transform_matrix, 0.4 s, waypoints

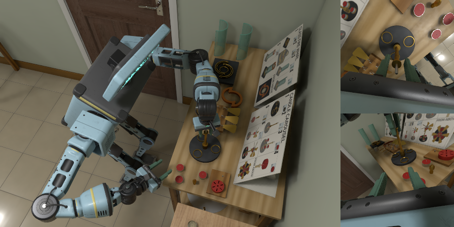R 410 -226 113, 39 87 -30, 90 -43 -8, 54. L 536 -22 156, 0 0 -100, -84 -54 0, 36. Base. Camera 706 -661 1311, -26 49 -83, 92 37 -7
right matrix: 0.195 0.899 0.392 0.410 0.235 -0.431 0.871 -0.226 0.952 -0.078 -0.296 0.113; gripper: 0.054
left matrix: 0.535 -0.845 0.002 0.536 -0.845 -0.535 0.001 -0.022 0.001 -0.002 -1.000 0.156; gripper: 0.036
base: 0.000 0.000 0.000

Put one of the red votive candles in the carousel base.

right matrix: 0.261 0.902 0.343 0.418 0.419 -0.426 0.802 -0.207 0.870 -0.066 -0.489 0.085
